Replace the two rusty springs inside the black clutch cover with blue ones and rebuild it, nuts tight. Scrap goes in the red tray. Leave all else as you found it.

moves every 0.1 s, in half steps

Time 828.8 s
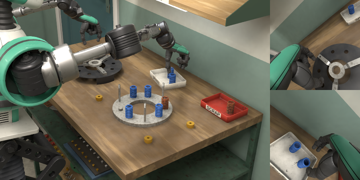C529 R543679624501600501583498556052t515513624i524580626m506580625r490540566l479539559e492614532 L452663659500600500417500445033t515487624i515420625m506456575r490460567l478461560e350638658

hold
hold
hold
R499500498
hold
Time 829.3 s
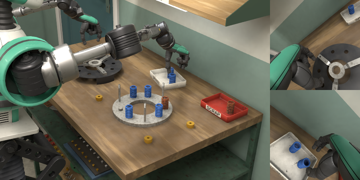C529 R543679624502600501583498556052t515513624i524580626m506580625r490540566l479539559e492614531 L452663659500600500417500445033t515487624i515420625m506456575r490460567l478461560e350638658

R495504497
R492510497
R489520496e506514492
R490524495e508520491
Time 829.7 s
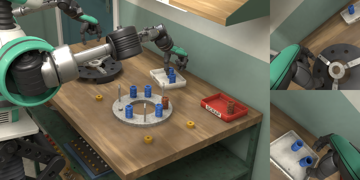C529 R541681624502600501583498556052t515513624i524580626m506580625r490540566l479539559e492614531 L452663659500600500417500445033t515487624i515420625m506456575r490460567l478461560e350638658

R495518497e505514496
hold
hold
hold
hold
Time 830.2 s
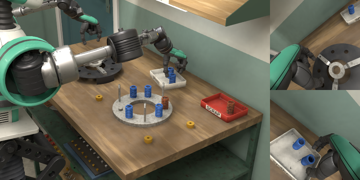C529 R541683624502600501583498556052t515513624i524580626m506580625r490540566l479539559e493616530 L452663659500600500417500445033t515487624i515420625m506456575r490460567l478461560e350638658

R499516498t500503500i500497500m500497500
R499530498t500505500i500495500m500495500
R499534498i500495500
R499522498t500505500i500495500m500495500
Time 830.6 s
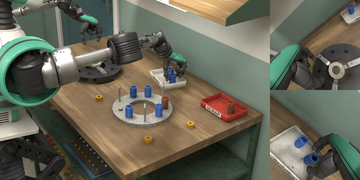C529 R541688623502600501583498556043t515517624i524575626m506576625r490540566l479539559e493618530 L452663659500600500417500445033t515487624i515420625m506456575r490460567l478461560e350638658

Rt500504500i500494500m500495500
R500502500t500504500i500494500m500495500
R500500500t500504500i500494500m500495500
Rt500504500i500494500m500495500
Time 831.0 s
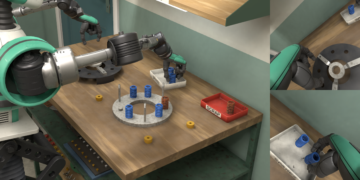C529 R541689623502600502583498556032t515522624i524568626m506570625r490540566l479539559e493619531 L452663659500600500417500445033t515487624i515420625m506456575r490460567l478461560e350638658

Rt500504500i500494500m500495500
Rt500505500i500494500m500495500
Rt500505500i500494500m500495500
Rt500505500i500498500m500495500
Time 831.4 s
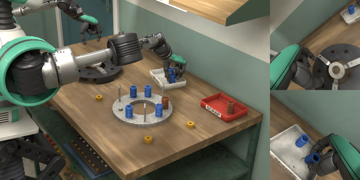C529 R541689623502600502583498556022t515525625i524562626m506563625r490540566l479539559e493619531 L452663659500600500417500445033t515487624i515420625m506456575r490460567l478461560e350638658

Rt501500500m500495500
Rm500495500
Rt501507498i499494498m500499499
R500496500t501515497i499492498m500498498r500500498l500500498
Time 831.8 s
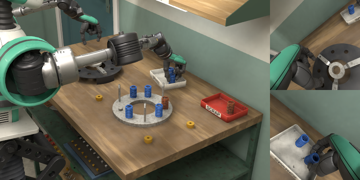C529 R541689623502600501583498556021t515525625i524562626m506561625r490540566l479539559e493619530 L452663659500600500417500445033t515487624i515420625m506456575r490460567l478461560e350638658

R500492500t500517496i499492498m500497498r500500497
R500484500r500500497l501500497
R500480500t502513497i498490497m500495498r500500497
R500468500t503513497r500500497l501501498
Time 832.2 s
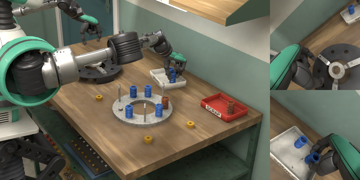C529 R541686623502600501583498556019t514528624i524562626m507561625r490540563l479540556e493618530 L452663659500600500417500445033t515487624i515420625m506456575r490460567l478461560e350638658

R499450498t503514496m499494497r500500497l500500498
R496428495500502500500t503517495i498489496m499493497r500500497l500500498e502462487
R492410491500506500500t503518495i498488496r500500497l500500498e499446487
R476408473500508500500l500501498
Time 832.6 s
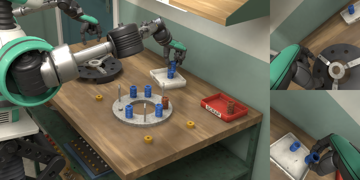C529 R540671622502600502584497554018t514528624i524562626m506560624r490540559l479540553e493611528 L452663659500600500417500445033t515487624i515420625m506456575r490460567l478461560e350638658

R452420449498512501500r500501498l500501498
R430446423498512501500
R418472409500514500500e510444411
R415492402500514500500r499501499l500501499e506454413
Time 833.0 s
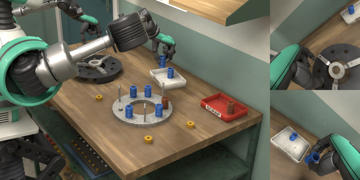C529 R526662607503600502588497547018t514528624i524562626m506560624r491541558l479541552e495599513 L452663659500600500417500445033t515487624i515420625m506456575r490460567l478461560e350638658

R412498402498514501500e500460418
R409500402497512503500e498472425
R409500402497512503500r500501499e495476427
R410500403498512501500e493482432
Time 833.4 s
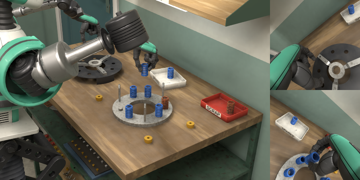C529 R508662588502600502592497539018t514528624i524562626m506560624r490542557l478542551e495592497 L452663659500600500417500445033t515487624i515420625m506456575r490460567l478461560e350638658

R410500403498514501500e493486434
R412508405498514501500e492492446
R415520409498512501500e493496456
R434544427498510501500e500506479
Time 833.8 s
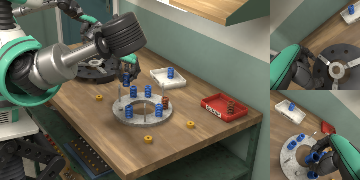C529 R490664570503600502595497531018t514528624i524562626m506560624r490542556l478542551e493590485 L452663659500600500417500445033t515487624i515420625m506456575r490460567l478461560e350638658

R460570458497508503500e511518509
R484582482497506503500e515526532
R493574495
R497550500
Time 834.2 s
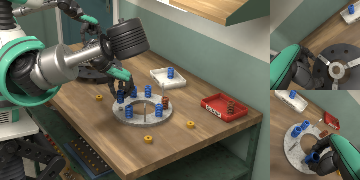C529 R487679566502600501596498527018t514528624i524562626m506560624r490542556l478542551e495594489 L452664659500600500417500445033t515487624i515420625m506456575r490460567l478461560e350638658

hold
hold
R500498500
hold
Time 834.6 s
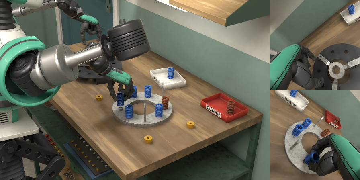C529 R487681566502600501596498527018t514528624i524562626m506560624r490542556l478542551e496596490 L452663659500600501417500445033t515487624i515420625m506456575r490460567l478461560e350638658

hold
hold
R500500500
R500504500
R500510500
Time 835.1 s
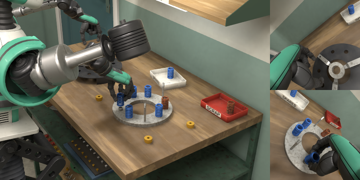C529 R487681567502600500596498527018t514528624i524562626m506560624r490542556l478542551e496596490 L452663659500600500417500445033t515487624i515420625m506456575r490460567l478461560e350638658

R500516500
R500518500
R499518498
R500512500t504518495i497487496m500495498r500501499
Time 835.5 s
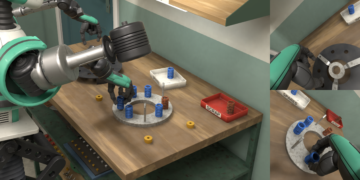C529 R487685567502600500596498527018t514528624i524562626m506560624r490542556l478542551e497598492 L452663659500600500417500445033t515487624i515420625m506456575r490460567l478461560e350638658

R500508500
R500504500
hold
hold
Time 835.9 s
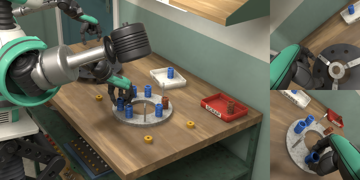C529 R487686567502600500596498527018t515528624i524562626m506560624r490543556l478542551e497598492 L452663659500600500417500445033t515487624i515420625m506456575r490460567l478461560e350638658

hold
Rt502509498i499493498m500498499
R500496500t499500500i500499500m500499500
R500494500t500499500i500501500m500501500
R499492498t500499500i500502500m500502500
R499488498t500499500i500502500m500503500
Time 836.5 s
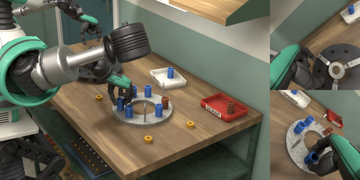C529 R487685567502600501596498527023t514525625i524564627m506562625r490543556l478542551e497598492 L452663659500600500417500445033t515487624i515420625m506456575r490460567l478461560e350638658

R500482500t500498500i500503500m500503500
R500466500t501493499i499510499m500509500r500500503l500498502e491480489
R501448502t501488500i500514499m500514501r500499503l501497503e489472478
R507428502500498500500t501489500i500513499m500515501r500498507l501498506e484468466
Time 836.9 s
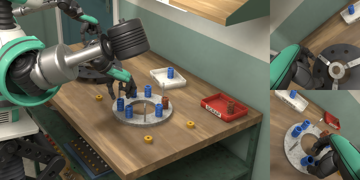C529 R487677567502600501596498527043t515517624i524575626m506574625r490542558l479539553e496595489 L452663659500600500417500445033t515487624i515420625m506456575r490460567l478461560e350638658

R520422501500496500500t500494500r500499504l500500504e483476454
R551442503500492500500r500499503l500500503e488492447
R582470506500490503500r500500502l500500502e495512449
R602490507500490503500l501499502e500520457
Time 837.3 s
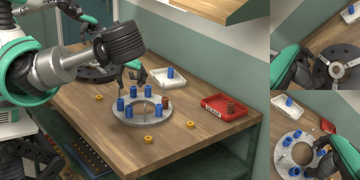C529 R499667567501600501594499533052t515513624i524580625m506580626r490541563l478539558e493593480 L452663659500600500417500445033t515487624i515420625m506456575r490460567l478461560e350638658

R607498507500490503500r500500502l500500502e507534465
R606502506500488500500r500500502e509542474
R603506506500488500500l500500501
R593518506500490500500r500500502
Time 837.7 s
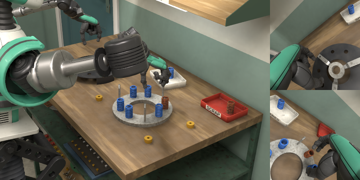C529 R520667568500600500592500540052t515513624i524580625m506580626r490541565l478539559e494600474 L452663659500600500417500445033t515487624i515420625m506456575r490460567l478461560e350638658

R578528507500490500500
R548542503
R520546501502496499500
R503532500
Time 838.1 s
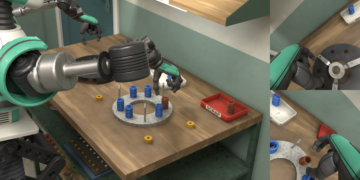C529 R529675569500600500590500544052t515513624i524580625m506580626r490541566l478539560e496604475 L452663659500600500417500445033t515487624i515420625m506456575r490460567l478461560e350638658

hold
R497500500
hold
hold
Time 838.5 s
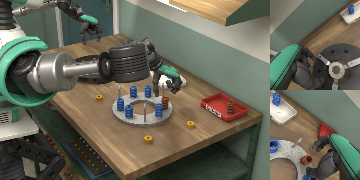C529 R528676569500600501590500544052t515513624i524580625m506580626r490541566l478539560e496605475 L452663659500600500417500445033t515487624i515420625m506456575r490460567l478461560e350638658

R500522500t500505500i500495500m500494500
R503542500
R503556500t500505500i500495500e511532509
R501552502t500504500i500495500m500494500e508538506
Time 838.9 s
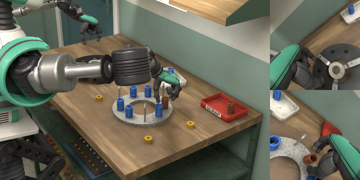C529 R529684569500600500590500544042t515518624i524575625m506575626r490541566l478539560e497608477 L452663659500600500417500445033t515487624i515420625m506456575r490460567l478461560e350638658

R500544500t500504500i500495500m500494500e507532502
R499528498500500500500t500504500i500495500m500494500
R499516498t500504500i500495500m500494500
Rt500504500i500495500m500494500
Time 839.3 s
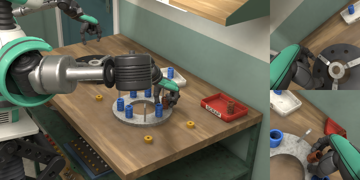C529 R529690569500600500590500544030t515522624i524569625m506567626r490541566l478539560e498612477 L452663659500600500417500445033t515487624i515420625m506456575r490460567l478461560e350638658

R500500500t500504500i500495500m500494500
Rt500504500i500495500m500494500
Rt500504500i500495500m500494500
Rt499500500i500495500m500499499
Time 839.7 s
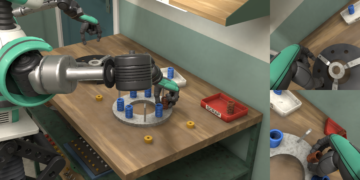C529 R529690569500600500590500544022t515525625i524563626m506562627r490541566l478539560e498612477 L452663659500600500417500445033t515487624i515420625m506456575r490460567l478461560e350638658

Ri500494500
Rt500506499i499498499m500495498r500500499
Rt501512497i499497498m500492497r500500497l501501498
Rt501513497i499497498m500493498
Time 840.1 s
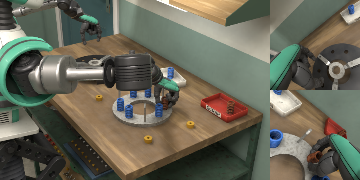C529 R529690569500600500590500544021t515526624i524562625m506561626r490541565l479539558e498612477 L452663659500600500417500445033t515487624i515420625m506456575r490460567l478461560e350638658

Ri499495499m500493498r500500497l501500497
Ri499495499r500500497l501500497
hold
R500496500m500492497r500500497l500500498
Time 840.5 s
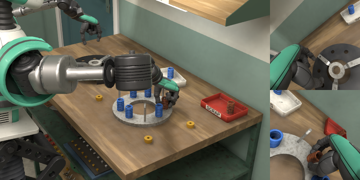C529 R529690569500600500590500544020t515526624i524562626m506561626r490541561l479540555e498612477 L452663659500600500417500445033t515487624i515420625m506456575r490460567l478461560e350638658

R500492500r500500497l500500498
R498486501
R498480501r500501497l500501498
R500462500
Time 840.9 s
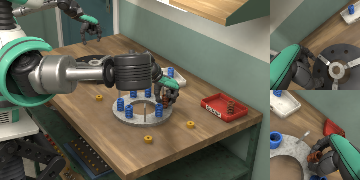C529 R529687569500600500590500544020t515526624i524562626m507561626r491541558l479540553e498612477 L452663659500600500417500445033t515487624i515420625m506456575r490460567l478461560e350638658

R500442500
R507420502500498500500r499501498l500501499
R518412503500496500500t501513497i499494498m499492497l500501499e491470492
R556424509500494500500t501514497r499501499l500501499e495472507
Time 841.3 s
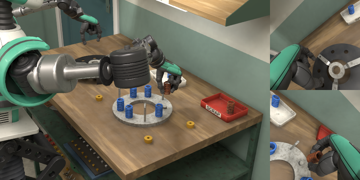C529 R531671569500600500589500545020t515526624i524562625m506561626r490542556l478541551e497607474 L452663659500600500417500445033t515487624i515420625m506456575r490460567l478461560e350638658

R590450517500494500500t501516496i499493498m499491496r500501499
R615476522500494500500
R623492523500494500500
R628500521500494500500
